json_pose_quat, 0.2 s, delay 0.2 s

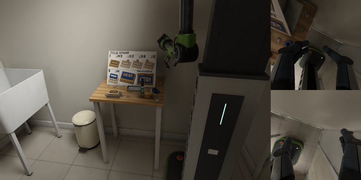R 547 -222 165, 34 0 -94, 47 -87 17, 126, tips 0 -75 146, 12 74 147, -12 74 147. L 411 270 191, 28 2 -96, 43 -90 10, 36, tips 0 27 145, 12 -26 147, -12 -26 147. Base. Camera -856 204 652, 84 25 -48, 26 -96 -3
{"right": {"position": [0.547, -0.222, 0.165], "rotation": [0.046, 0.951, 0.254, 0.168], "gripper": 0.126, "thumb": [0.000, -0.075, 0.146], "index": [0.012, 0.074, 0.147], "middle": [-0.012, 0.074, 0.147]}, "left": {"position": [0.411, 0.270, 0.191], "rotation": [0.021, 0.964, 0.223, 0.140], "gripper": 0.036, "thumb": [0.000, 0.027, 0.145], "index": [0.012, -0.026, 0.147], "middle": [-0.012, -0.026, 0.147]}, "base": [0.000, 0.000, 0.000]}

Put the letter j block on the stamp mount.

{"right": {"position": [0.547, -0.222, 0.164], "rotation": [0.045, 0.951, 0.254, 0.168]}, "left": {"position": [0.317, 0.331, 0.130], "rotation": [0.029, 0.985, 0.147, 0.089], "index": [0.012, -0.026, 0.146], "middle": [-0.012, -0.026, 0.146]}}
